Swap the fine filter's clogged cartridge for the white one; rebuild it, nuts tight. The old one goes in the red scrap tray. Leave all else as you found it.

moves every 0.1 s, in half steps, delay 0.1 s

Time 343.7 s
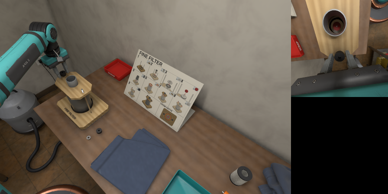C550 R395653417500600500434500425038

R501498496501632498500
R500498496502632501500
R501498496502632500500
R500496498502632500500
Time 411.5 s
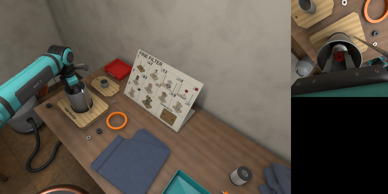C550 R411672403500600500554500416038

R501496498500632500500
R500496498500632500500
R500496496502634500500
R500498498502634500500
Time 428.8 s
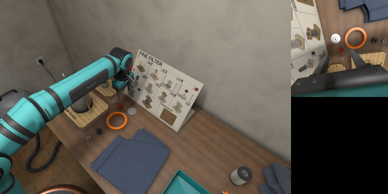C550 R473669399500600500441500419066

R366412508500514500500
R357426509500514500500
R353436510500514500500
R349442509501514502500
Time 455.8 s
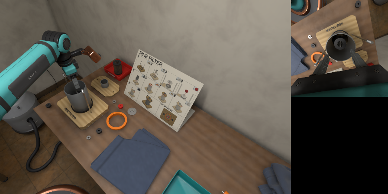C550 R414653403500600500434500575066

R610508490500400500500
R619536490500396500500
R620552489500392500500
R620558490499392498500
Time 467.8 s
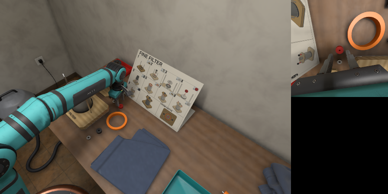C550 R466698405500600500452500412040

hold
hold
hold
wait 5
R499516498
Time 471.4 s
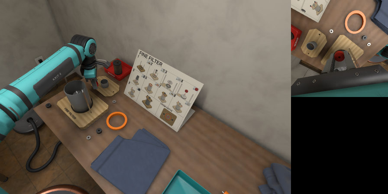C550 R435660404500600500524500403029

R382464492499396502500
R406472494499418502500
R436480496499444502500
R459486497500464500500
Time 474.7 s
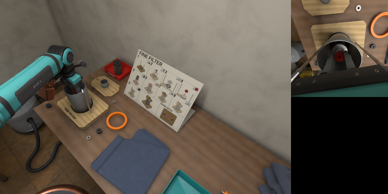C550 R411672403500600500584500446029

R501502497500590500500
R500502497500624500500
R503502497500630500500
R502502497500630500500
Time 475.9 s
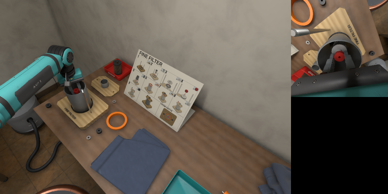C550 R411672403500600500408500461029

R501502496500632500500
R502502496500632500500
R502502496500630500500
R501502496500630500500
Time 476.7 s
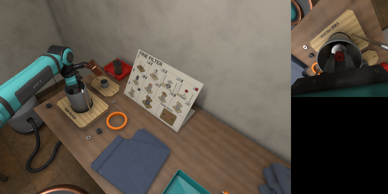C550 R411672403500600500467500594029

R501502496500630500500
R500502496500630500500
R501502496500632500500
R501502497500632500500
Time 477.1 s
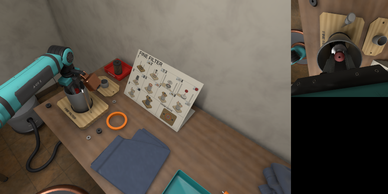C550 R411672403500600500546500589029

R501502497500630500500
R500502497500628500500
R499502497500598500500
R502502496500554500500
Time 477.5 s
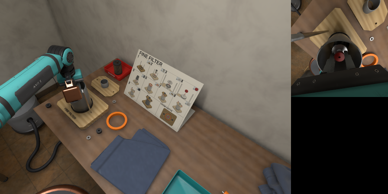C550 R411672403500600500596500528029

hold
hold
hold
R500502498500456500510
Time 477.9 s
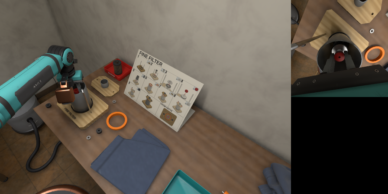C550 R411672403500600500599500515029

R500500498500410500509
R500500498500376500500
R501498496500370500500
R501498496500370500500
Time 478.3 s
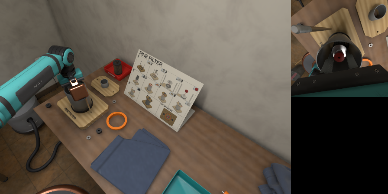C550 R411673403500600500577500563038

R500498497500370500500
R499496498502372499500
R499496498502372499500
R499496496502372500500
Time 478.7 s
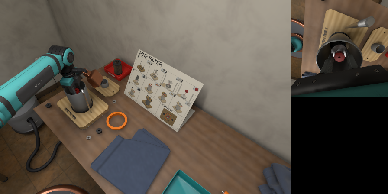C550 R411673403500600499507501600038

R500498496500370500500
R500498498500370500500
R501498498502370501500
R501496498502372501500
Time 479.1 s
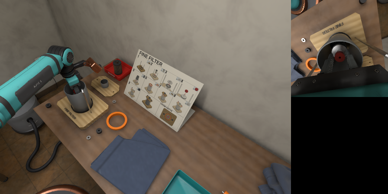C550 R411673403501600499432501573038

R500496497501372502500
R501496497500372500500
R499498498500370500500
R500498498500370502500
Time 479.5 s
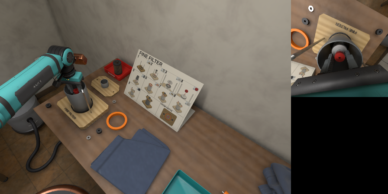C550 R411672403501600500400501501038

R500498498500372502500
R501496498499372502500
R501496498500372500500
R500496497502370501500
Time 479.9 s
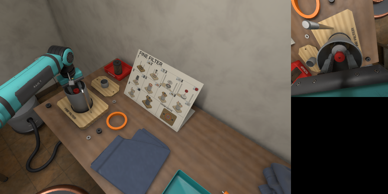C550 R411672403500600500431500428038

R500498497501370502500
R501498497498370501500
R500498498498372500500
R500498498498372500500
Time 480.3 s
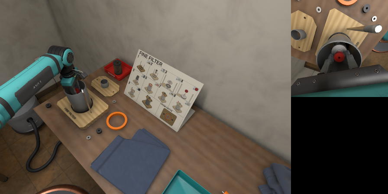C550 R411672403500600500506500400038

R500496498500372500500
R501496498500372500500
R499496497500404500500
R500498497500448500500
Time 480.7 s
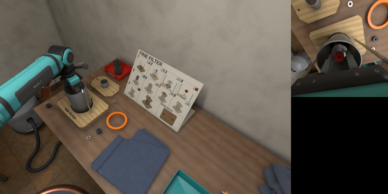C550 R411672403500600500576500435038

hold
hold
hold
R499498498500546500462
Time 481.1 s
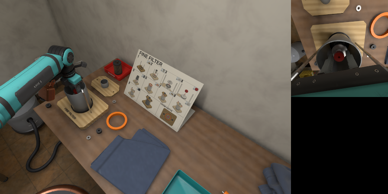C550 R411672403500600500584500446038

R499498498500590500500
R499498498500624500500
R503498497500630500500
R502498497500630500500
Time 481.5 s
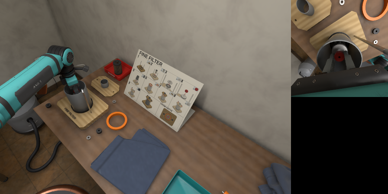C550 R411672403500600500544500410028

R501498496500630500500
R503498496500630500500
R502498496500628500500
R501498496500628500500
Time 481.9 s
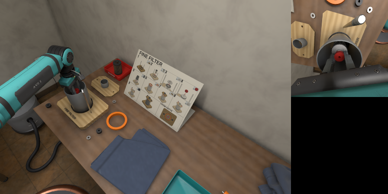C550 R411672403500600500464500407028

R503498496500628500500
R502498496500630500500
R501498496500630500500
R502498496500630500500
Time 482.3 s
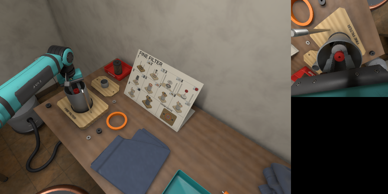C550 R411672403500600500408500462028

R501498496500628500500
R502498496500628500500
R502498496500630500500
R501498496500630500500
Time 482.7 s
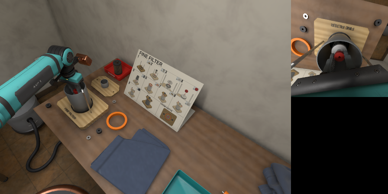C550 R411672403500600500409500541028

R500498496500630500500
R502498496500628500500
R501498496500628500500
R500498496500628500500
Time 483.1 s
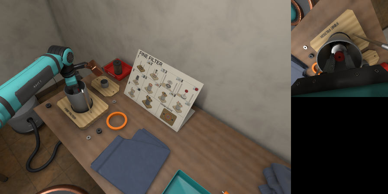C550 R411672403500600500467500594028

R501498496500630500500
R500498496500630500500
R501498496500630500500
R501498497500628500500
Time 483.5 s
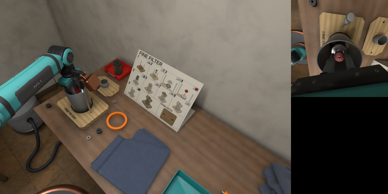C550 R411672403500600500546500589028

R501498497500628500500
R500498497500628500500
R501498498500598500500
R501498498500554500500
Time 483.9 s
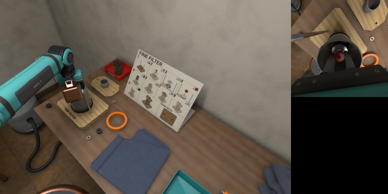C550 R411672403500600500596500528028

hold
hold
hold
R500498498500454500510
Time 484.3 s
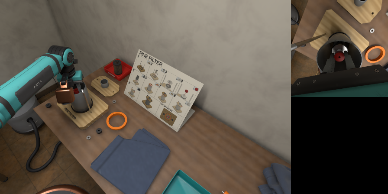C550 R411672403500600500599500514028

R500498498500408500500
R500498498500374500500
R501496496500370500500
R501496496500370500500
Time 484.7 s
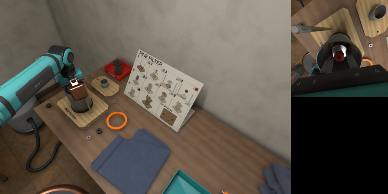C550 R411672403500600499577501564038

R500496497501372499500
R499498498502372499500
R499498498502372499500
R500498498500370500500
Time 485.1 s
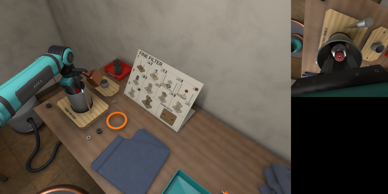C550 R411672403500600499507501600038

R500498498500370500500
R500498498502370500500
R500498496502372501500
R501496496502372501500
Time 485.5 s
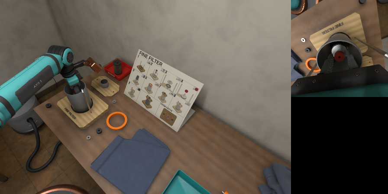C550 R411672403500600500432501573038

R500496497501372502500
R502498499501370502500
R499498498500370500500
R500498498500370500500
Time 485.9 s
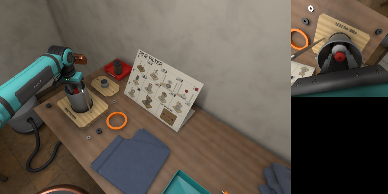C550 R411672403500600500400500500038

R500498498500372500500
R501498498499372502500
R501498498499372502500
R500496497499370502500
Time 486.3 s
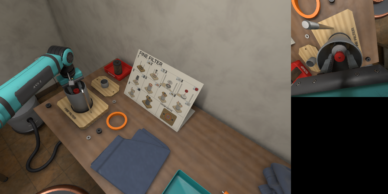C550 R411672403500600500431500428038

R500498497500370500500
R499498498500372500500
R500498498500372502500
R500496498500372502500
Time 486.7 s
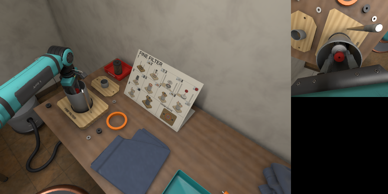C550 R411672403500600500505500400038

R500498498500370500500
R501498498498372499500
R499498497498404499500
R500498497499448499500
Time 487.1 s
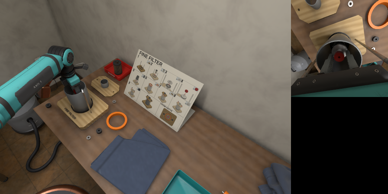C550 R411672403500600500576500435038

R500498497500484500500
hold
hold
R501496497500546500461
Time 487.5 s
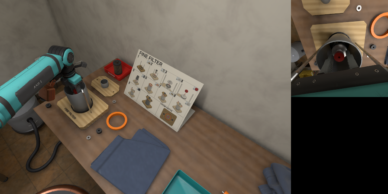C550 R411672403500600500584500446038

R501496497500592500500
R500496497500626500500
R500496497500630500500
R502496497500630500500
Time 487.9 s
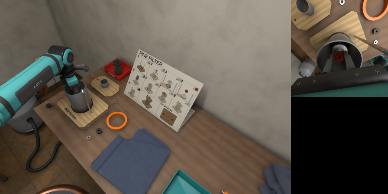C550 R411672403500600500544500410028

R501496496500630500500
R503496496500630500500
R502498496500630500500
R501496496500630500500
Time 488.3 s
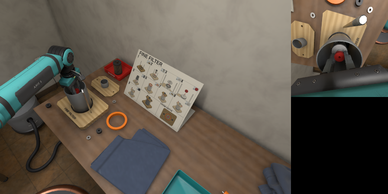C550 R411673403500600500465500406028

R503496496500630500500
R502496496499630498500
R501496496498630499500
R502496496500628500500
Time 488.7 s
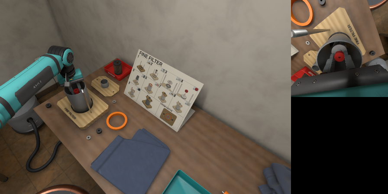C550 R411673403500600500408500462028

R501498496500628500500
R502498496500628500500
R502496496500630500500
R501496496500630500500
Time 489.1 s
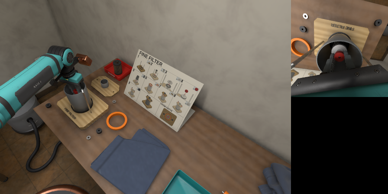C550 R411673403500600500409500541028

R501496497500630500500
R502496496500630500500
R501496496500630500500
R502498496500628500500
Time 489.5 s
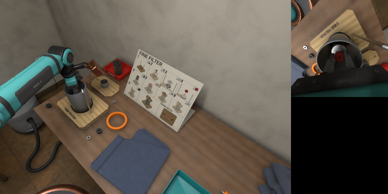C550 R411673403500600500467500595028

R501496496500628500500
R500496496500628500500
R501496496500630500500
R501496497500630500500
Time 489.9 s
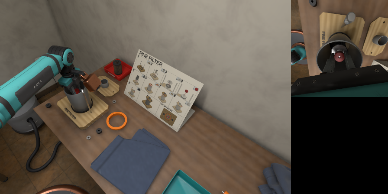C550 R411673403500600500546500589028

R501496497500630500500
R500496497500628500500
R502496497500596500500
R501496496500552500500
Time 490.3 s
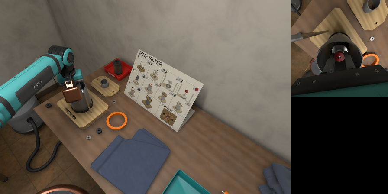C550 R411673403500600500596500528028

hold
hold
hold
R501496496500454500510
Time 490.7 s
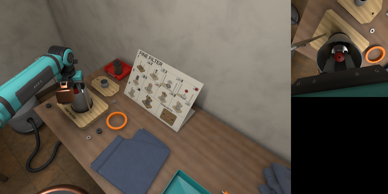C550 R411673403500600500599500514028

R501496496500410500500
R500498498500376500500
R501498498500370500500
R501498498500370500500
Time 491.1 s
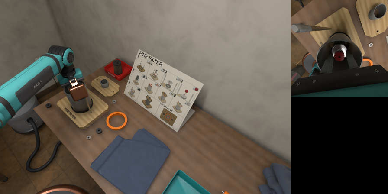C550 R411673403500600500578501563038

R500498497501370499500
R499498498502370499500
R499498498502370499500
R500498498500372500500
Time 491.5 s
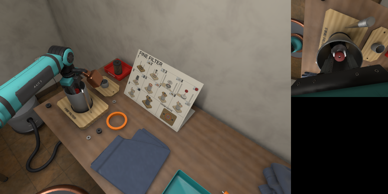C550 R411673403500600499506501600038

R500498498500372500500
R500498498502372500500
R501496498502370501500
R501496496502370501500
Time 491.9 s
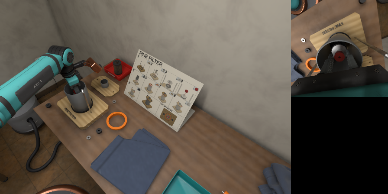C550 R411673403500600500432501573038

R500498497500370500500
R501498497501372502500
R499498498501372502500
R500498498500372502500
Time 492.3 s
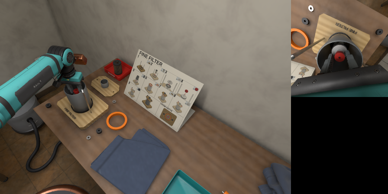C550 R411673403500600500400500501038

R500498498500370500500
R501498498500370500500
R501498498500372500500
R500496497499372502500
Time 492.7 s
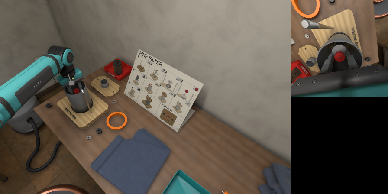C550 R411673403501600500431500427038

R500496497500372503500
R501498497501370502500
R500498498500370500500
R500498498500370500500
